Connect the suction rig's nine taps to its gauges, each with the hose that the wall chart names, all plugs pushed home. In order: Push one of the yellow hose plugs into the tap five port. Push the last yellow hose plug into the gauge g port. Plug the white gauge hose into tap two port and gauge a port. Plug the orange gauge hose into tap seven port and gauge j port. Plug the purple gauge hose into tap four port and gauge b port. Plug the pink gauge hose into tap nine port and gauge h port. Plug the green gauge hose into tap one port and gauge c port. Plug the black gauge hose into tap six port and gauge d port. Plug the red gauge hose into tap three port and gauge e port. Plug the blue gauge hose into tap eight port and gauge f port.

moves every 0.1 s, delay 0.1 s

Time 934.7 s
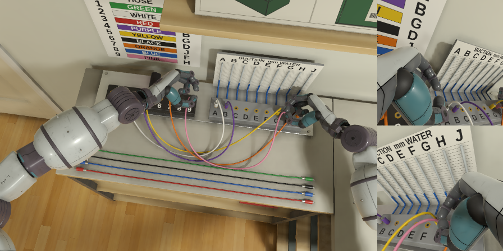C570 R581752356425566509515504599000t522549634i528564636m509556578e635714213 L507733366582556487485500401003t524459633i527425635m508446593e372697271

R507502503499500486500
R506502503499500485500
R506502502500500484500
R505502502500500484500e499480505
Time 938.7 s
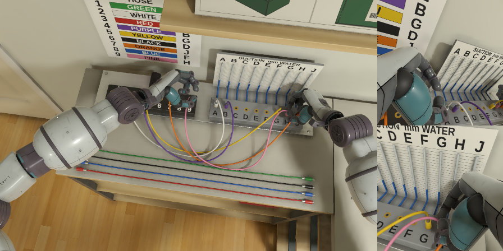C570 R584752358453588508515499599000t523548633i528564635m509556578e633703217 L506733366582556487485500401003t524459633i527425635m508446593e372697271

Rt503515492i502487492m500499502
Rt503512494i502489494m500499503
Rt503510496i501492496m500499504
Rt502507498i501495498m500499504
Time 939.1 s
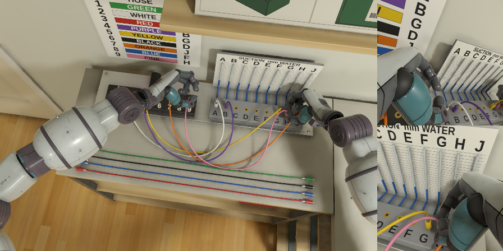C570 R584753358453588508515499599000t522547633i528564635m509555581e633703217 L506733366582556487485500401003t524459633i527425635m508446593e372697271

R502517500m500500504
Rt502508497i501494497m500500503
Rt502509497
Ri501493497
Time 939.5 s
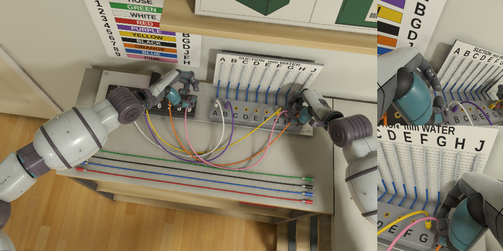C570 R584753358453588508515499599000t522547633i528564634m509555586e633703217 L507733366582556487485500401003t524459633i527425635m508446593e372697272

hold
Rt503510497i502492497
Rt503511496i501492496
R502515500i500491496
R502510500t502512495m500500499
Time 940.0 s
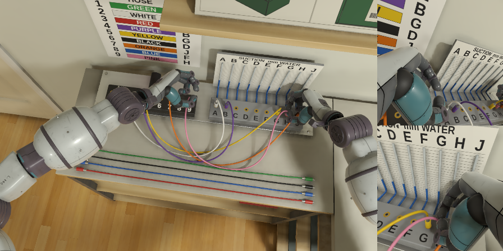C570 R584753358453588508515499599000t523547633i530564634m509555586e633703217 L507733366582556487485500401003t524459633i527425635m508446593e372697271

R503507500i501490495
R504505501
R506504500t503512495i502491495
R507505499t503509497i501493497
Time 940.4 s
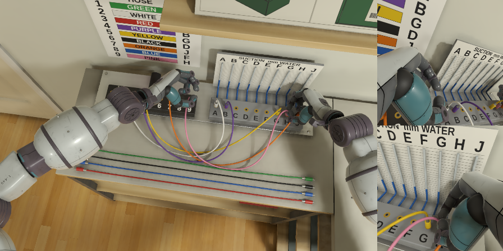C570 R585752358453588508515500599000t522547633i528564635m509555585e634703216 L507733366582556487485500401003t524459633i527425635m508446593e372697272

R506506499t503506498i501496498m500500501
R504506500t502506498m500500502
Rm500500503
hold
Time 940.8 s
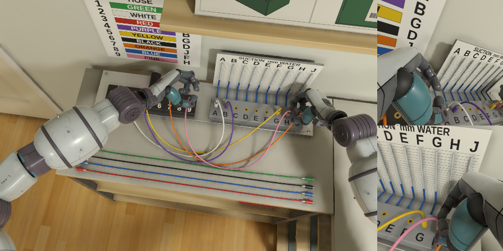C570 R586752358453588508515500599000t522547633i528564635m509555586e634703216 L507733366582556487485500401003t524459633i527425635m508446593e372697271

hold
R501508500m500500501
R501513501
R501517501
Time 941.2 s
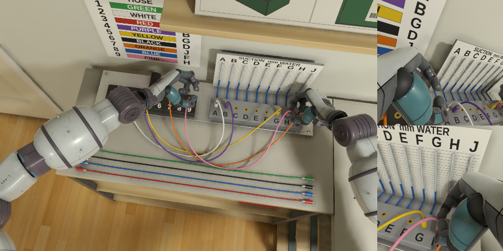C570 R586752358453588508516500599000t522547633i528565635m509554588e634703216 L507733366582556487485500401003t524459633i527425635m508446593e372697272

R501519500
R501518500
R501516500
R501517500t502507498i500494498
